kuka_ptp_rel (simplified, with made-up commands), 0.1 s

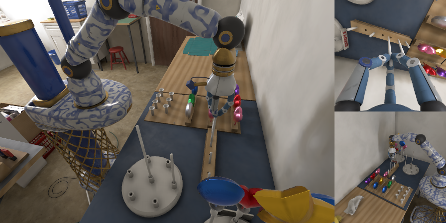R joints 4 44 -7 66 5 70 -86, 631 -78 222, 1 0 -100, 25 97 0, 3, tips 0 -9 146, 8 5 148, -8 5 148. Torso joints 574. Base. Camera 601 -533 600, -23 73 -64, 97 24 -7

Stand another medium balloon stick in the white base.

PTP_REL {A1 0.46, A2 -1.03, A3 -0.05, A4 1.16, A5 -0.05, A6 -0.13, A7 -0.58}
GRIP(0.0)
